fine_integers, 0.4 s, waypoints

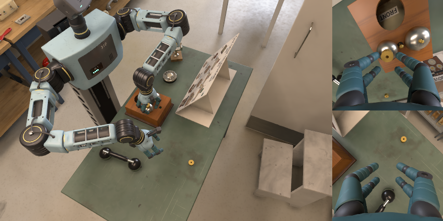R 546 -136 1004, 24 35 -91, 83 -56 0, 36, tips 19 -26 131, 19 26 131, -19 26 131, -19 -27 131. L 382 12 976, 0 -1 -100, 22 98 0, 33, tips 19 24 131, 19 -25 131, -19 -24 131, -19 24 131. Base. Camera 877 -399 1953, -36 39 -85, 78 62 -5
54640,-13638,100427,-25517,-13482,-5598,3649,1873,-2641,13091,1857,2628,13078,-1857,2631,13116,-1857,-2664,13080,38161,1150,97607,3504,31194,-80,3255,1863,2409,13134,1857,-2466,13117,-1857,-2401,13123,-1857,2441,13109,0,0,0

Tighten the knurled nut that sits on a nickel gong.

54651,-13658,100419,-25521,-13485,-5592,3626,1873,-2657,13084,1857,2623,13085,-1857,2666,13122,-1857,-2701,13087,38193,1196,97599,2828,31265,-71,2883,1863,2106,13136,1857,-1906,13117,-1857,-2167,13127,-1857,1936,13112,-5,5,0
